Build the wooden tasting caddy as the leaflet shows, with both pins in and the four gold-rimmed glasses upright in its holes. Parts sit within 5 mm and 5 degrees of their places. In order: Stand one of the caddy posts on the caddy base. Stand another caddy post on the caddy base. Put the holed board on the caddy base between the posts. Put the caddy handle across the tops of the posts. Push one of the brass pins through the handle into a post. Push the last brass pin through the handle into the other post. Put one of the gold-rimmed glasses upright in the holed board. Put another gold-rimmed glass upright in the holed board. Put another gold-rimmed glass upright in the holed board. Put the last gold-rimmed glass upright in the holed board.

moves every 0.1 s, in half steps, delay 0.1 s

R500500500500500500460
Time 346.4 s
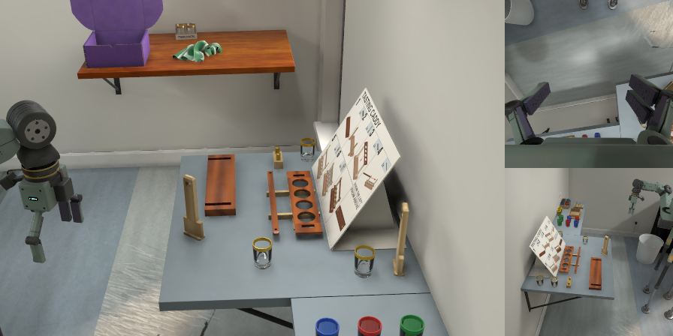C530 R404673486500600500520500598120e329635442

R506502509500506500460e514502498
R514504525500516503460e536506495
R524506541502526504460e554498501
R530508553502534507460e568496503
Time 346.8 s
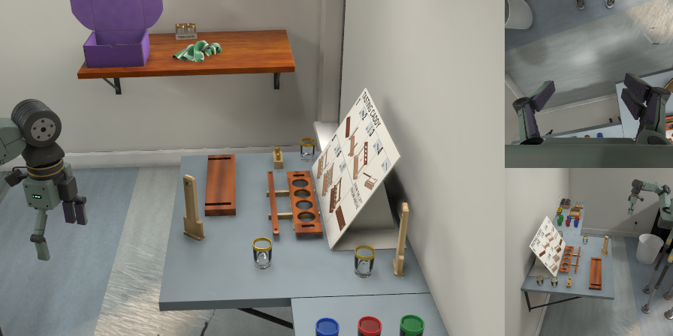C530 R407674490498600500530500595100e335635442

R534508561502540507460e573488510
R535508564504540505500e569484514
R535508564504540505500e569492514
R536508562504540505500e570502513
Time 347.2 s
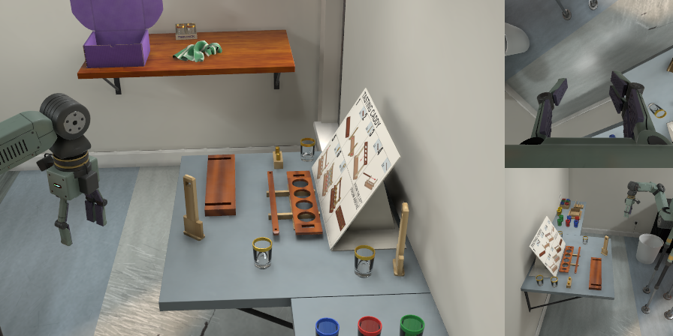C530 R414675503494600503555501583063e349632444

R536508562505540504500e572512511
R536508562505540504500e568512513
R534508561505540504500e566516515
R534510561505540504500e558508519
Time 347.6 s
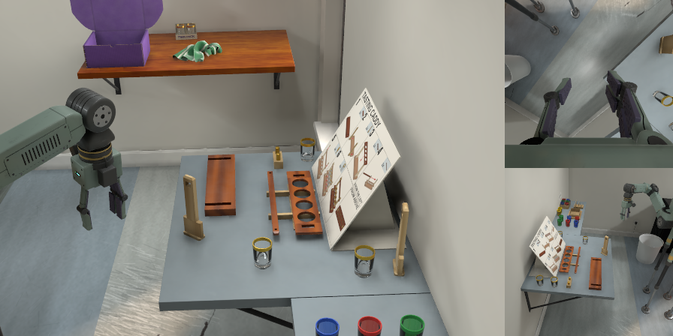C530 R421677515493599508576501565060e364634447

R536508562508540503500e557508520
R535508564508540503500e556512522
R536508562506540502500e557522520
R534510561506540502500e556522522
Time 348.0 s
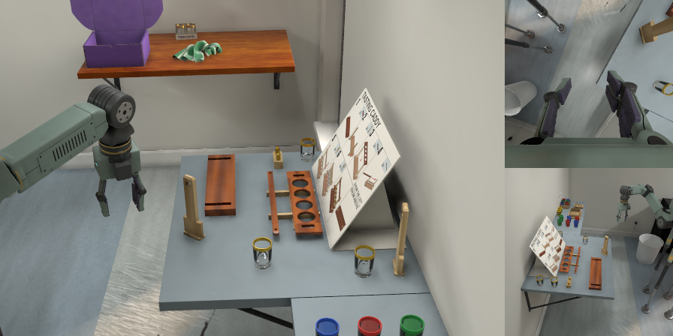C530 R429679528493599514591501541060e376637452

R536508562507540500500e548512523
R534508561507540500500e546518522
R536508562507540500500e545516526
R536508562507540500500e538504529
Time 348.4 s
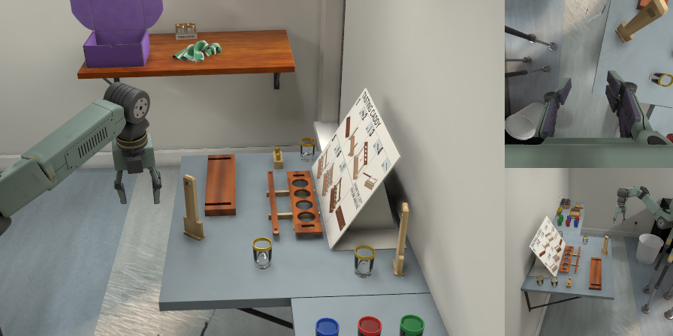C530 R436680541497598520599501513060e387640457

R536508562506540499500e538504529
R536508562507540498500e543516530
R538510563507540498500
R536510562507542498500
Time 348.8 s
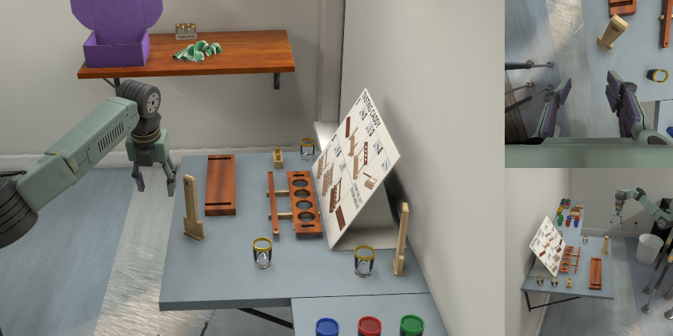C530 R444682554504597524599500484060e395641464

R534506561507540498500e531496536
R536506562508540496500e538514536
R537510560507540498500e534506538
R537510560505540496500e528490543
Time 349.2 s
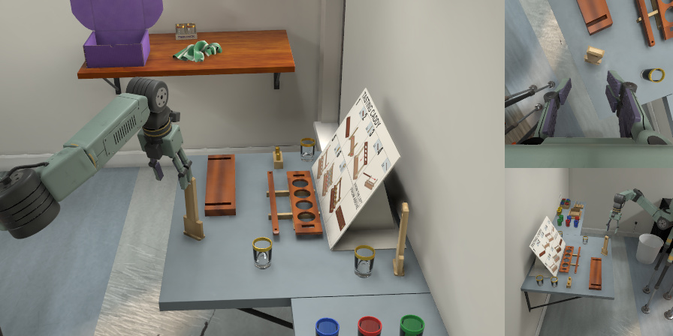C530 R451684566512596526590501457060e402642471

R530506553505534496500e524494538
R523504540505526496500e525516526
R515502524504516498500e521520518
R509502512501508498500
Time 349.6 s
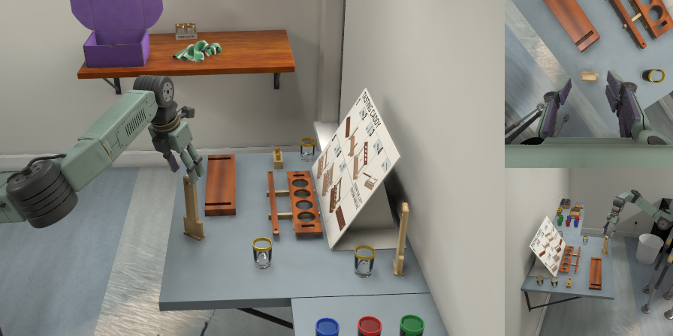C530 R457685575519595526580501441060e407643478

R502500504
R500500500501502498500
hold
hold
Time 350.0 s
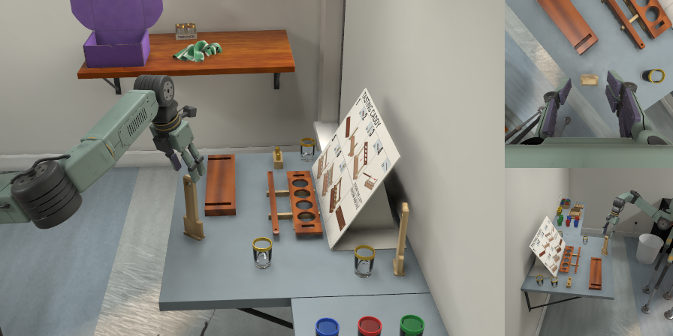C530 R457685575520594526579500439060e407643478

R500504500500500500490
R502522501
R503542502
R504560505
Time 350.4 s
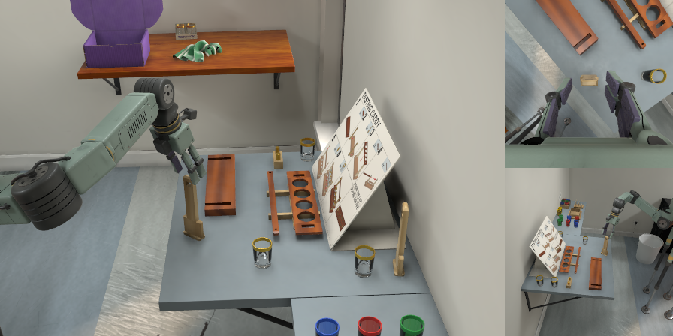C530 R457689575520594526579500439050e408645478

R505564506500500500494
R504558505
R503550502
R500542500
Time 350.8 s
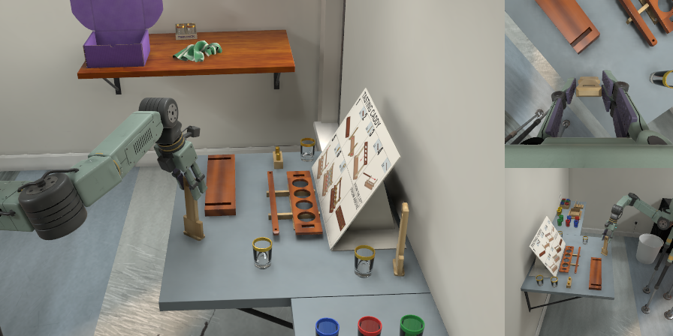C530 R458701576520595526579500439044e410650478

R500536500
R500522500
R500508500
hold
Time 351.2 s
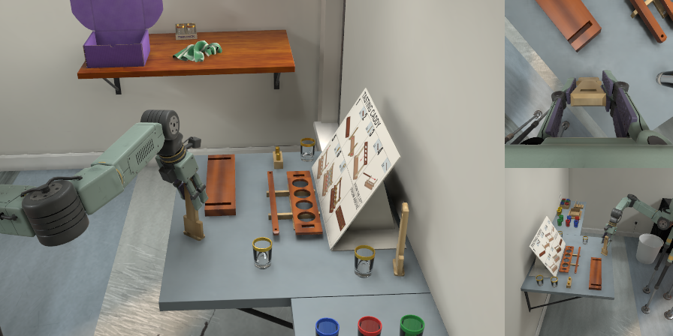C530 R458706576520594526579500439044e410652477

R500500500500500500478
hold
hold
hold
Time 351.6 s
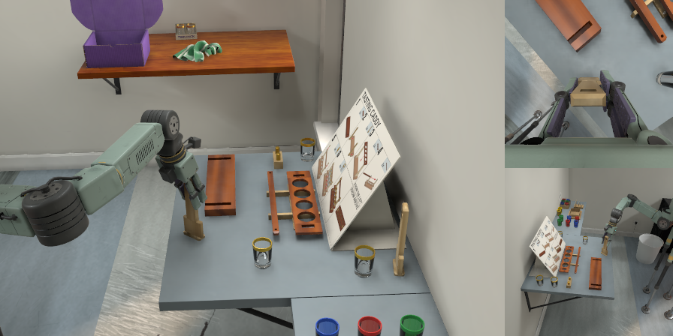C530 R458706576520594526579500439032e410652477

hold
hold
hold
hold
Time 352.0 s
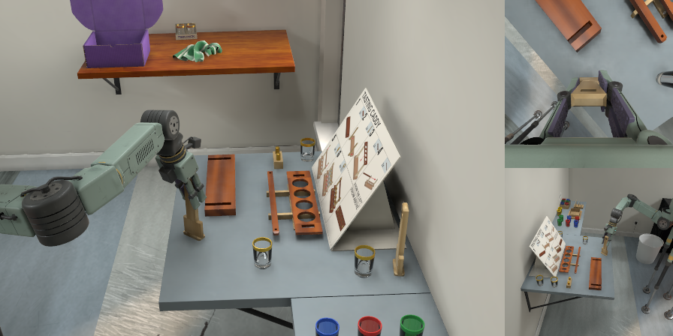C530 R458706576520594526579500439031e410652477

R500496500
R500476500
R500452500
R500434500
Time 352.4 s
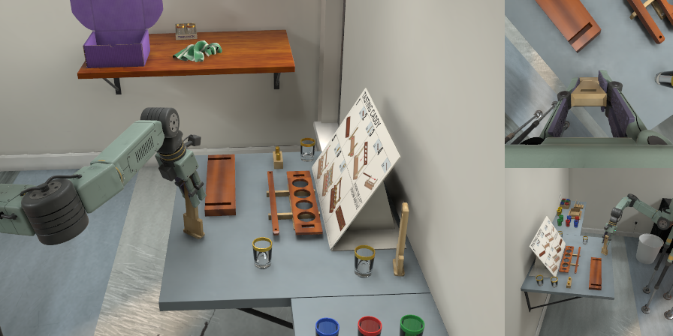C530 R458702576520594526579500439031e410650478

R498432499
R500454500
hold
hold
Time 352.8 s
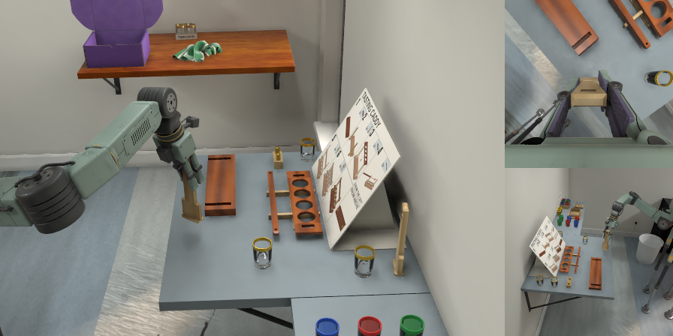C530 R458692576520594526579500439031e409646479

hold
hold
R495498514500490500500
R490496527500480500500
R483496542500468500500
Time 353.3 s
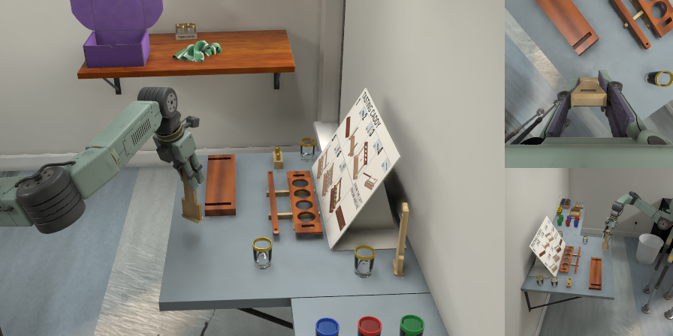C530 R457692578519594527582500443031e410646480

R482498547500464500500
R483500550500460500500
R487502548500460500500
R487510550500460500500
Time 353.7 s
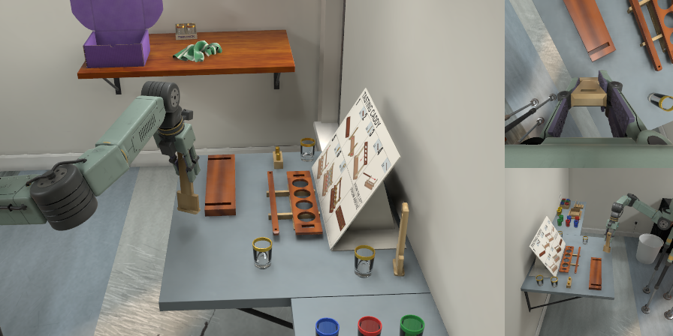C530 R454692587511595531594500466031e414649487

R488518553500460500500
R490532560501462498500
R493542560501464498500
R501546546500474500500
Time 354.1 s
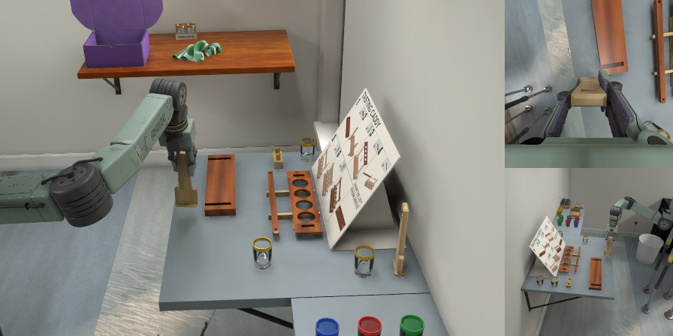C530 R452697599502595532600500493031e420655497

R506538525500488500500
R507526510501496498500
R504512505501498498500
R500504503
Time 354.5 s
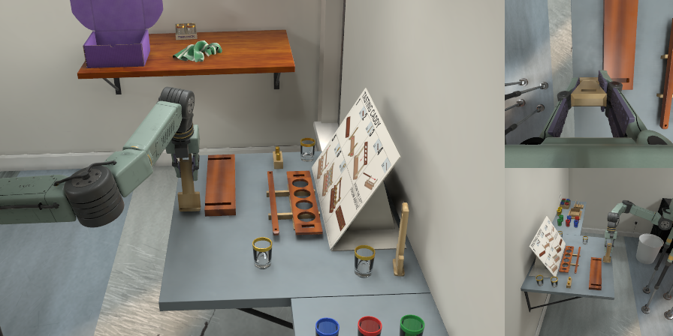C530 R453704604500595533600500502031e421658500

hold
hold
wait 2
R508500499
R516500499
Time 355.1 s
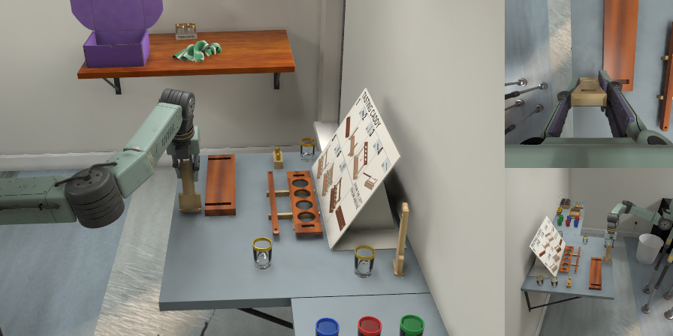C530 R453704604499595533600500503031e421658501

R518502499
R517500500
R524500501
R532500501
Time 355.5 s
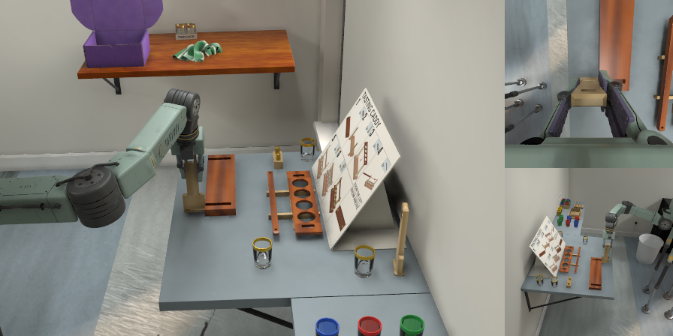C530 R457704604499594533600500503031e422659502

R544500501
R552500501
R553500502
R550500503
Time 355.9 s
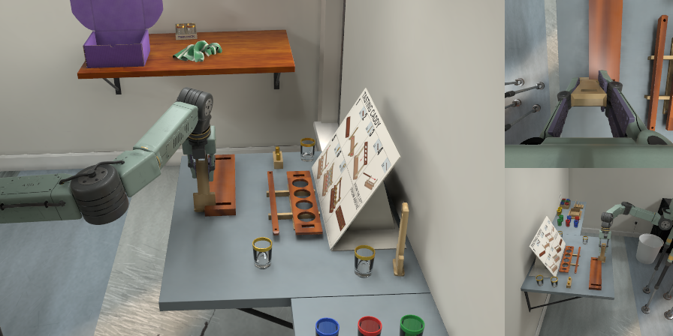C530 R466704605499594533600500503031e423660507

R539500502
R527500500
R513500500
R507500500
